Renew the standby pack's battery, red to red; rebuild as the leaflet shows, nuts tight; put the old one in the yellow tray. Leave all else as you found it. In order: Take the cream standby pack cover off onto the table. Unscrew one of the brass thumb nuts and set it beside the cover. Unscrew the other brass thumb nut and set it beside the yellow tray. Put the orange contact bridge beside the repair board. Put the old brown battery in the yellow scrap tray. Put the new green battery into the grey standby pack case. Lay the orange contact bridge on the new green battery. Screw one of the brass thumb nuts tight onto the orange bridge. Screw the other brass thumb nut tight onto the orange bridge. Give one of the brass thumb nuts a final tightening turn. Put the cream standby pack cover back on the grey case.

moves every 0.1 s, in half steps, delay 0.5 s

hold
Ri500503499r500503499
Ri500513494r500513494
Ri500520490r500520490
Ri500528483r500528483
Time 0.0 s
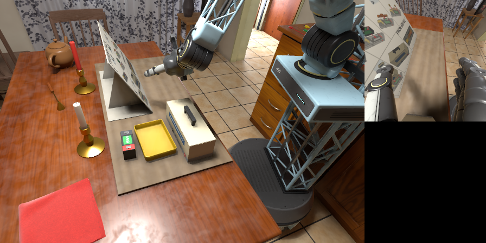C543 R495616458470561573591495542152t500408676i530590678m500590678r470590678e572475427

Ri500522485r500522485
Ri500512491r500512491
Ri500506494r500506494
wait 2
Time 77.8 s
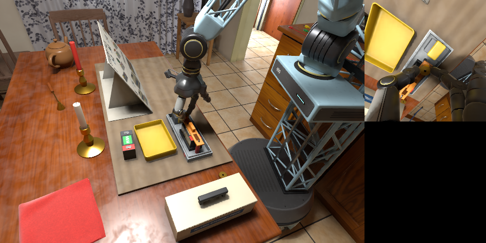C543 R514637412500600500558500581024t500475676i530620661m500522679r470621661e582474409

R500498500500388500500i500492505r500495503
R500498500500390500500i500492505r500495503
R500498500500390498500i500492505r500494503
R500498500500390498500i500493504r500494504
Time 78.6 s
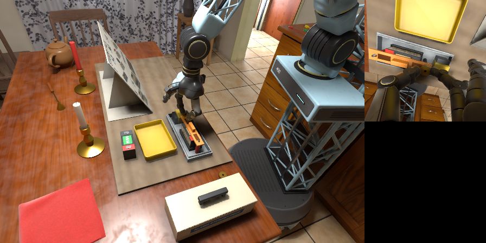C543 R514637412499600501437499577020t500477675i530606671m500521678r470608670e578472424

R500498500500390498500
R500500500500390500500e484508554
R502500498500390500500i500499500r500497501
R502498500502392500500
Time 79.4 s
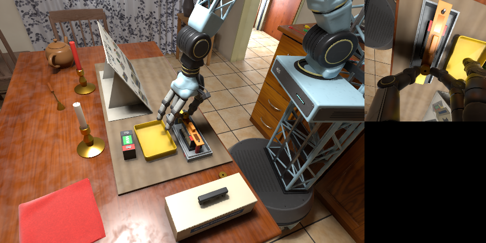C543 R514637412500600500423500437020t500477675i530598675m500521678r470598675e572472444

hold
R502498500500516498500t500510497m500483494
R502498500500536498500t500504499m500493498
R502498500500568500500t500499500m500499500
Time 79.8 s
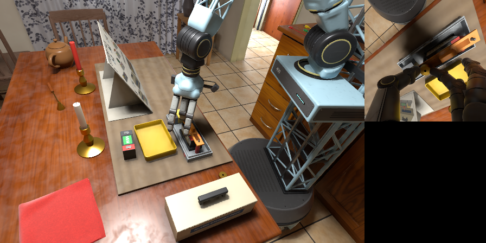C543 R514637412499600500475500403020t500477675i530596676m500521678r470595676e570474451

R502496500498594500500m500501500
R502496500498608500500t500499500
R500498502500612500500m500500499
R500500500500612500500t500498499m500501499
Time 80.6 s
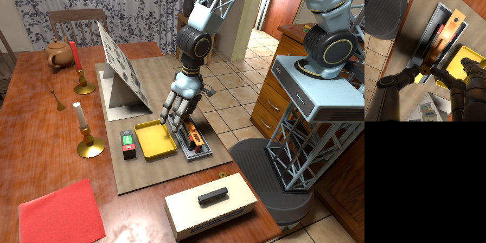C543 R514636412500600500426500433025t500475676i530594676m500523678r470594676e572472445

R500500500500610502500i500517491m500501501r500520489e514498460
R502500500500610500500t500499501i500517490r500517490
R500500500500610500500i500515489r500514490
R500500500500610500500i500513490r500512491
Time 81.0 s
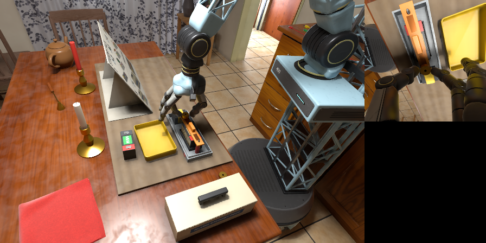C543 R514636412500600500400500506028t500473675i530594676m500524677r470594676e575471435

R500502500500610500500i500510492
R500502500500610500500t500503500i500506495m500497500r500506495
R500502500500610502500t500505500m500495500
R502500500500600502500t500505500m500495500r500501499
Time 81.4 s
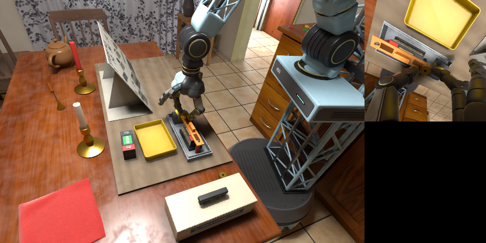C543 R514636412500600500433500575030t500472676i530610668m500526678r470612667e578471426

R502500500500576500500t500505500m500495500
R500500500500542500500t500503499i500500501m500495498r500499501
R498500500500502500500t500508497i500495504m500488495r500494505
R500500502500466500500t500512495i500493506m500480492r500493506
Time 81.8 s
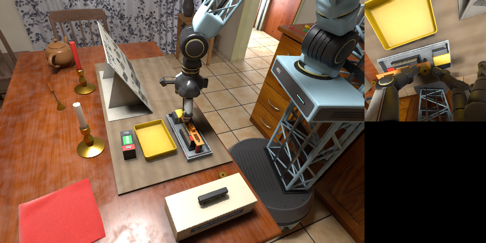C543 R514637412500600500506500600030t500472676i530623658m500525678r470624658e580472417

R498500502500428500500t500513495i500493506m500480492r500493506
R500500500502402500500t500513495i500492506m500480492r500492506
R500500500502390500500i500492506r500492506
R500500500500388500500i500492506r500492506
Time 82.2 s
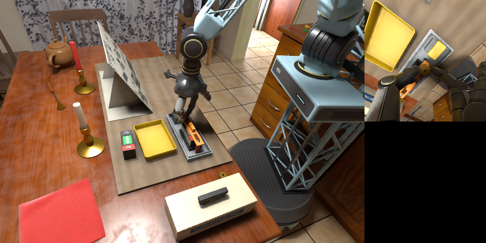C543 R514637412500600500558500582023t500476676i530625657m500522679r470625657e582474410

R498498500500390500500i500492505r500492505
R500498500500390500500i500492505r500492505
R500500500500390500500i500492505
R500500500500390498500i500492505r500494504
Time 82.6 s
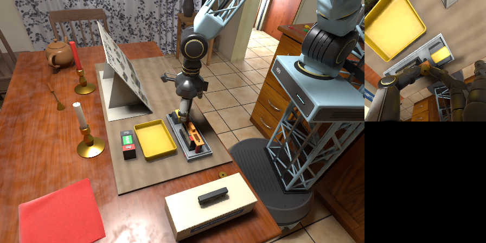C543 R514637412500600500518500598020t500477676i530617663m500521678r470617664e581473415

R500498500500390498500i500493504r500495503
R500500500500390500500
R500500500500390500500r500499500
R500500500500390500500e484504554
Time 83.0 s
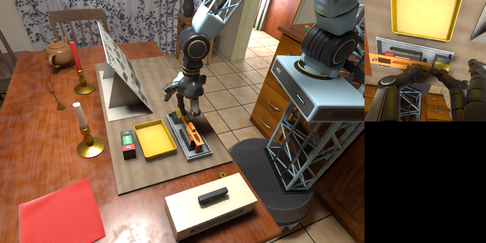C543 R514637412499600501443499582020t500477675i530607670m500521678r470606671e578472424

R500500498500390498500i500498500r500499500
R500498500500390498500r500497501
R500500498502390500500
R502500500500390500500i500498501r500496501
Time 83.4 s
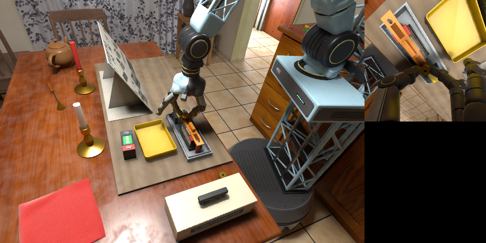C543 R514637412499600500402499518020t500477675i530599675m500521678r470601674e575471433

R502500500500402500500
R500500500500428500500
R502500500500466500500t500507498i500500499m500488496
R502500500500504498500t500501500i500501499m500499500r500501500
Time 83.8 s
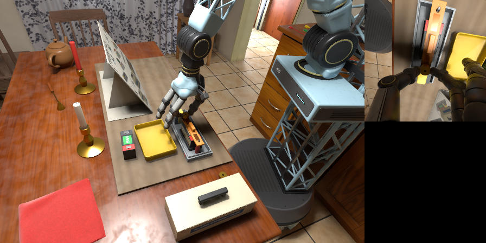C543 R514637412500600500418500443020t500477675i530596676m500521678r470599675e572472443

R502498500500542498500t500499500m500501500
R502498500500580500500r500501500
R502496500500602500500t500499500m500500499
R500498500500612500500t500499500
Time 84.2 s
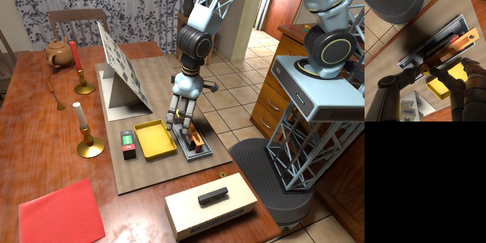C543 R514637412499600500472500404020t500477675i530595676m500521678r470595676e570474451

R498498500500612500500t500497500m500502500
R500500500500610500500
R500498500498610500500m500502500
R500500500498610502500i500511494r500512494
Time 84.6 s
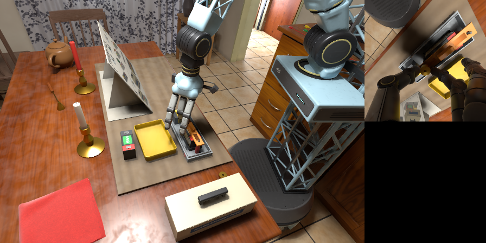C543 R514637412500600500450500413024t500475676i530595675m500523678r470596676e571473449

R500500500500610502500i500519489m500501500r500519489
R502500500500610500500i500518490r500519488e512500458
R500498500500610500500t500499500i500518489r500515489
R500500502500610500500i500512491r500511491
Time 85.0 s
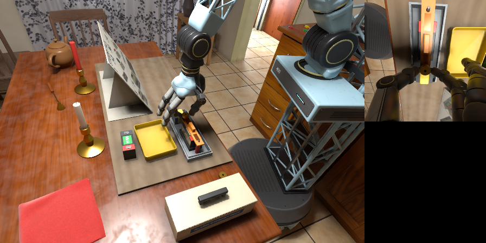C543 R514636412500600500403500474028t500473676i530595675m500524678r470596676e574472439

R502500498500610500500i500508493r500508494
R502502500500610500500i500504496r500505496
R500502500500610500500t500501500i500503498
R500502500500610500500t500504500m500496500
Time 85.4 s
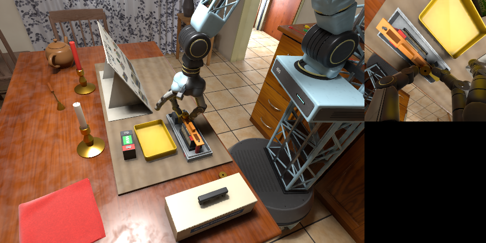C543 R514636412500600500414500550030t500472676i530611667m500526678r470612667e577471430

R500502500500610500500t500505500
R500502502500592502500t500505500m500496500
R500500500500564502500t500505500m500496500
R500500500500534500500t500501500m500499500
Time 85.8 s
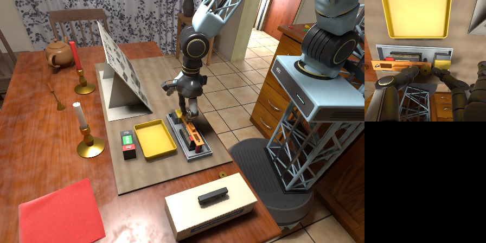C543 R514636412500600500475500597031t500472676i530623658m500526678r470625657e579472421

R500500502500514500500t500506498i500498502m500491497r500501499
Rt500511496i500494505m500484494r500497502
Rt500514495i500491508m500480492r500493505
Ri500492507r500492506
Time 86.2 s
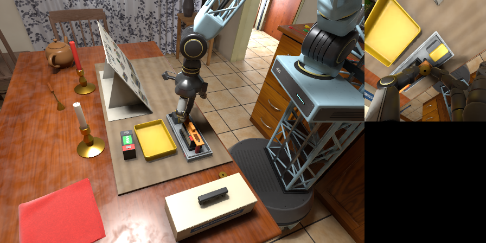C543 R514637412500600500547500588025t500475676i530625657m500523678r470622660e582473411

R500498500500496500500t500515495i500492506m500480493r500495504
R500498500500482500500i500492506m500481493r500498501
R498498500500462500500i500494504
R498498502502430500500t500514495i500498501m500480492
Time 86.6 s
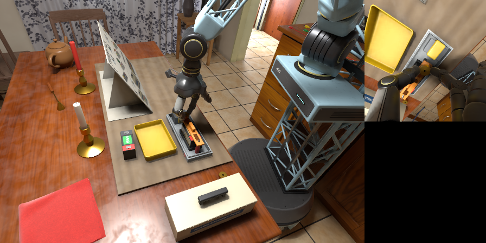C543 R514637412499600500561501579022t500476676i530623659m500521678r470620661e582474409

R500500502502404500500r500502498
R500500502500392500500
R498498502500390500500
R498498500500388500500
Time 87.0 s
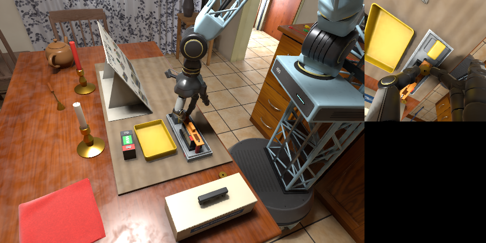C543 R514637412499600500557501582021t500477676i530610669m500521678r470608670e582474409

R500500500500388500500e484496554
R500500500500390498500
R500498500500390498500
R500500498500390500500
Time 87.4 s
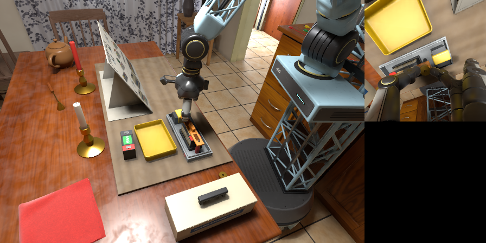C543 R514637412499600500501500600021t500477676i530603673m500521678r470602674e580472416

R500500500500390500500
R500500500500390500500
R500500498500390500500
R500498498500390500500
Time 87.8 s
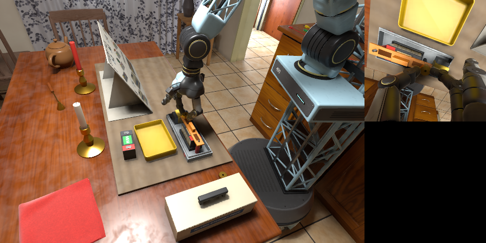C543 R514637412499600500430499571021t500477676i530603673m500521678r470602674e577471426

R500500500502390500500
R500500500502388498500
R502500498502388498500e482512556
R502500500500400498500
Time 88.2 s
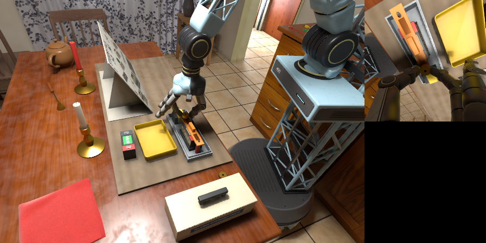C543 R514637412499600500400499500021t500477676i530603673m500521678r470602674e575471436

R502500500500428500500
R502500500500462500500t500508497i500503498m500487496r500504498
R502500500500500500500t500501500i500501500m500498500r500501500
R502500500498538500500t500499500m500501500
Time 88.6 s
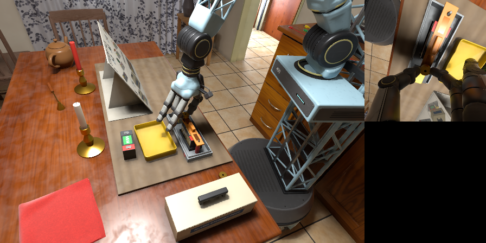C543 R514637412499600501429500429021t500477676i530603673m500521678r470602674e572473445

R502498500498576500500
R502496500500602500500t500499500
R500496500500612500500m500501500
R500498500500612500500t500496500i500503499m500503500r500505497
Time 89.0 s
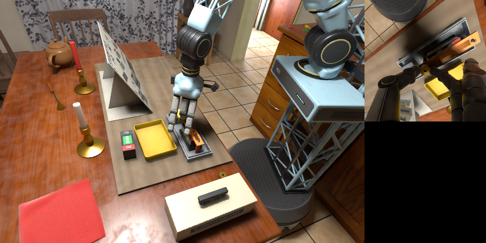C543 R514637412499600500476500403021t500477676i530603673m500521678r470602674e570474453

R500500502498610500500
R500500500498610500500i500503498r500505497
R500500500500610500500i500507495r500509494
R500500500500610500500i500512491
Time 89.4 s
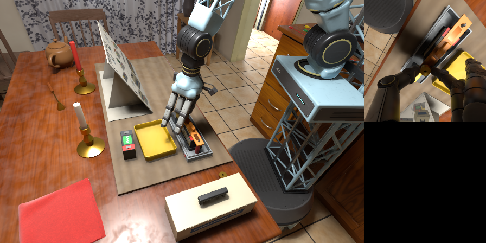C543 R514636412499600500436500423025t500475676i530603673m500523678r470601675e572473447

R500500500500610500500i500510493r500513490
R500498500500610500500i500515488r500508494
R500500500500610500500i500511491r500505496
R500500500500610500500i500509493r500505496
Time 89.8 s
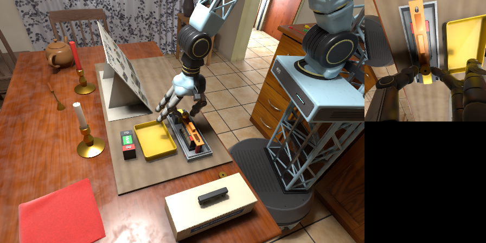C543 R514636412499600500400499492031t500472676i530606672m500526678r470605672e575471437

R502502500500610502500r500506495
R500502500500610502500t500501500i500504496m500499500r500507493
R500502500500610500500t500505500m500496500
R500502500500610500500t500506500m500494500e510508459
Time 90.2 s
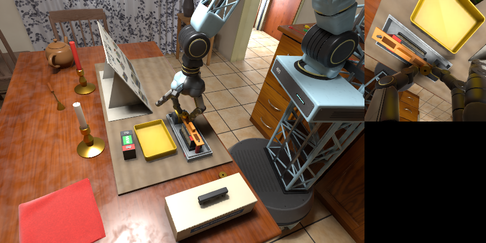C543 R514636412500600500431500572032t500471676i530617663m500526678r470616665e578471425

R500502500500594500500t500506500
R502500500500566500500t500503500m500498500
Rt500505498i500498502m500492497r500504497
R500500502500492500500t500510496i500493506m500484494r500501500
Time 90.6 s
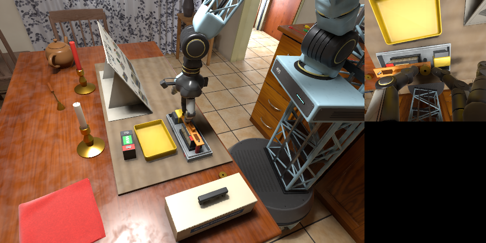C543 R514637412500600500492500600032t500471676i530623658m500526678r470621660e580472418

R500500502500454500500t500514494m500479491r500496503
R500500500500418500500i500492506r500491507
R500498500500398500500t500514495i500492506m500480492r500491507
R500498500500390500500i500492506r500495503
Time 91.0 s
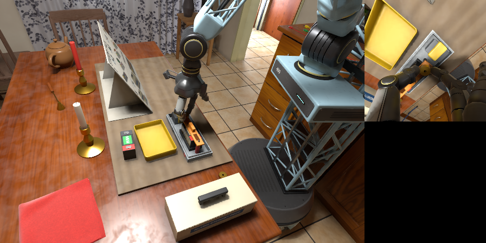C543 R514637412500600500555500584024t500476677i530625657m500522679r470619662e582473411

R500498500500388500500i500492505r500498501
R500498500500388500500i500492505r500499501
R500498500500390500500i500492505r500495503
R500498500500390500500i500492505
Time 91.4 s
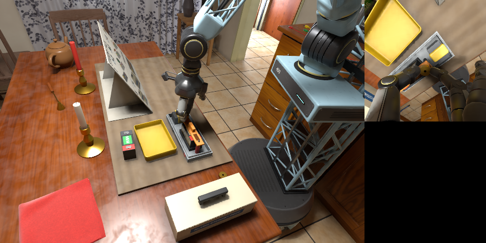C543 R514637412500600500531500595020t500477676i530618663m500521678r470614666e581473414

R500498500500390500500i500492505r500497502
R500498500500390500500i500493503r500497502
R500498500500390500500
R500498500500390500500r500499500
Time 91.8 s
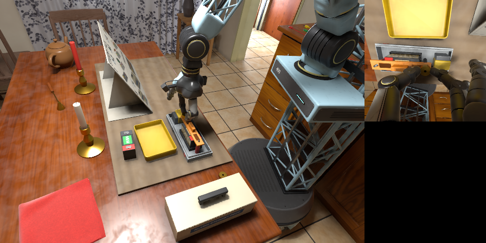C543 R514637412500600500455500589020t500477676i530608669m500521678r470609669e578472423

R500498500500390498500i500498501
R500498500500390498500r500500499
R500500500500390500500r500497501
R502500500500390500500r500495503e484508554
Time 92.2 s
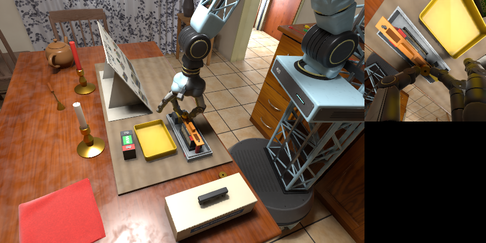C543 R514637412499600500405499531020t500477676i530599675m500521678r470605672e576471432

R502498500502390500500r500494503
R500498500502410500500
R500496500500438500500
R500494500500468500500r500498501
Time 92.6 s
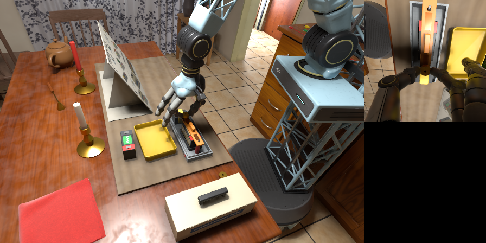C543 R514637412500600500411500455020t500477676i530595676m500521678r470603673e573472441

hold
R500498500500498500500
R500500500
hold
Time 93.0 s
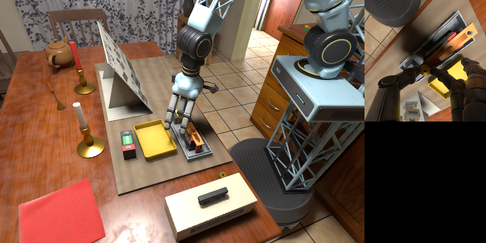C543 R514637412499600500465500406020t500477676i530595676m500521678r470597676e570474451

R500494500
R500476500500502500500
R497458492500506500500
R490448465500514498500
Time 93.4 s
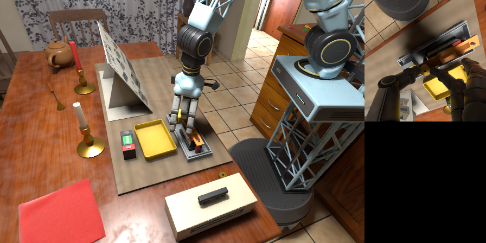C543 R514636412499600500479500402020t500477676i530595676m500521678r470595676e570474453

R483460435500522498500
R474492408500522500500
R471522397500520500500
R468538391500520500500
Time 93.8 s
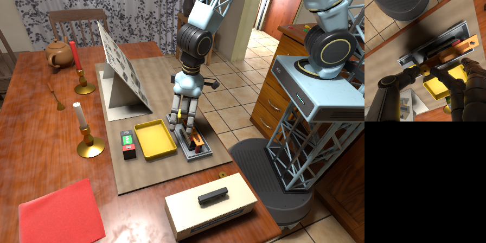C543 R514634412499600500479500402020t500477676i530595676m500521678r470595677e571473453

R468540391500520500500
R470540393498518500500
R471546397498518500500
R474560412498520502500
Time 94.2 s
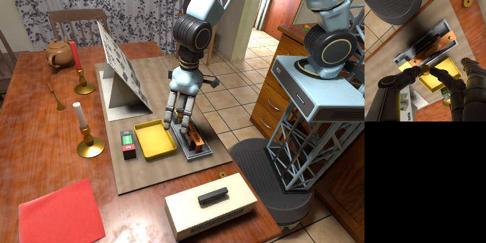C543 R511627401500600500467500406020t500477676i530595676m500521678r470595677e573472448

R483572433498520502500
R490572465498514502500e463550460
R495560489498508502500e472538479
R500542500
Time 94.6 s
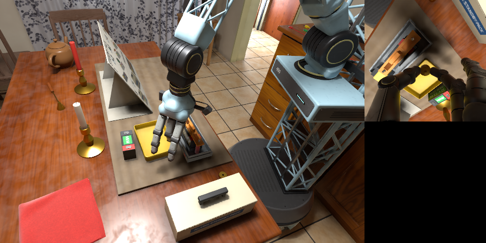C543 R505635379501600501454501411020t500477676i530595676m500521678r470595677e562482433

R502528502
R502514502
R500504502500500500500
hold
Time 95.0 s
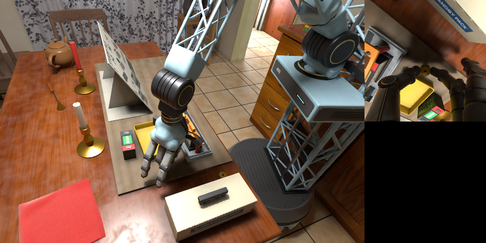C543 R501648365501600500443501418020t500477676i530595676m500521678r470595677e553493420

hold
R500500500
hold
hold
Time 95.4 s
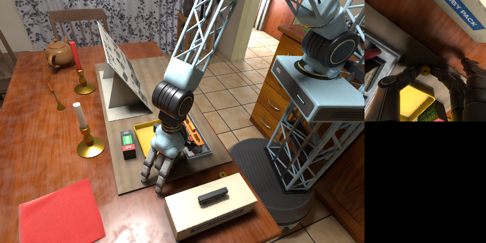C543 R501655364500600500442500419020t500477675i530595676m500521678r470595677e551496419

hold
Rt500510497m500484495
Rt500503499m500494498
Rt500499500m500500499
Rm500501500
Rt500499500
Rt500499500m500500499
Rt500496500m500502500
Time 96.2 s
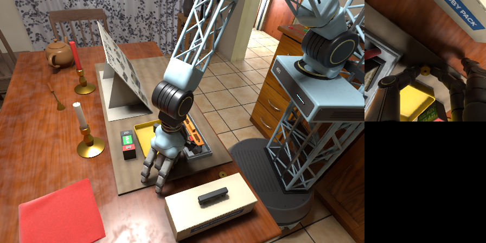C543 R501655364500600500442500419020t500477675i530595676m500521678r470595677e551496419

Rt500493500i500510495m500506500r500510495
Rt500491500i500519490m500506500r500517491
Rt500492500i500520489m500504500r500517490
R500496500t500494500i500515490r500514491
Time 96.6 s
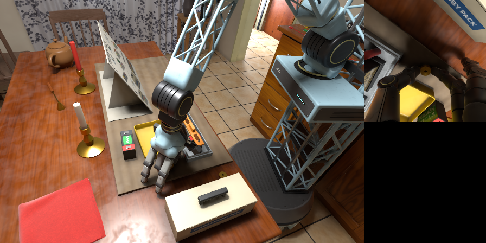C543 R501655364500600500442500419024t500476676i530595676m500523678r470595677e551496419

R500480500r500510493
R500458502500502500500t500502500i500509492m500495499r500511491
R503430508496510496500t500510498i500505496m500487496r500504496
R506410519491520495500t500502500i500508493m500498500r500506495
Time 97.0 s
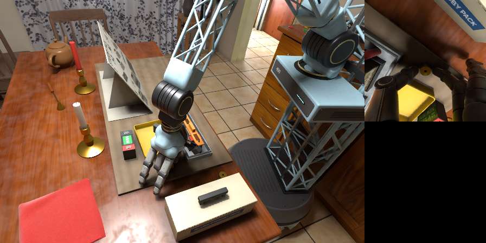C543 R501655364500600500442500419035t500470675i530608670m500528678r470607671e551496419

R519406544489528491500t500503501m500501502
R533414567487532489500t500500501i500504496m500501501
R543424584485532490500t500507498i500499501m500490497r500500499
R548430593485532490500t500502500i500502498m500501500r500502498
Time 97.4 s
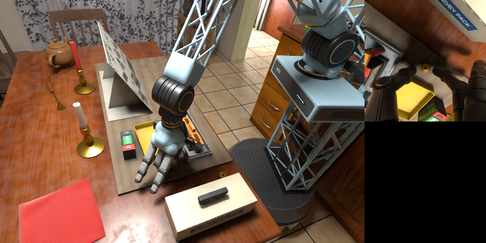C543 R501649365500600500441500419036t500467675i530618663m500527677r470619662e552494420

R550436593485532490500t500502500i500503498m500498500r500502498
R548444591485532492500t500499501i500504496m500506502e580444566
R543472582483536492500i500502498r500505496e562460554
R538506568481538492500e532482553
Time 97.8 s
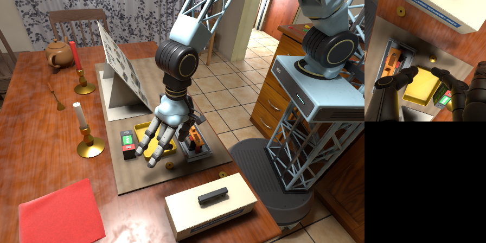C543 R506631374504600491427497432029t500471676i530622659m500523677r470623659e561482433

R523534544487528493500e497504543
R508538519494514497500e481514524
R502526500498504498500e481514508
Re490506501
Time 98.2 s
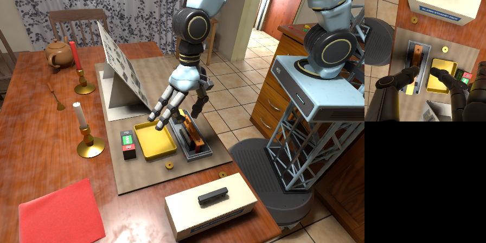C543 R515619392505598479413494451026t500473675i530624658m500522677r470621660e577469449

hold
hold
hold
hold
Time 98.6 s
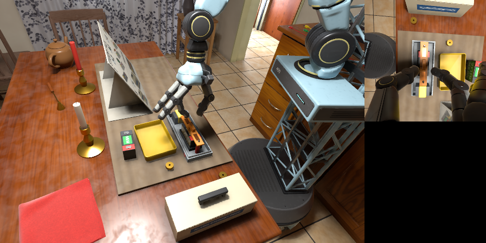C543 R519625399504596471406494466028t500473676i530625657m500524678r470625657e579468457

hold
R502516496t500501500
R503532494500498500500t500502499i500499501m500496499r500499501
R503548492t500501500i500500499m500499500r500499500
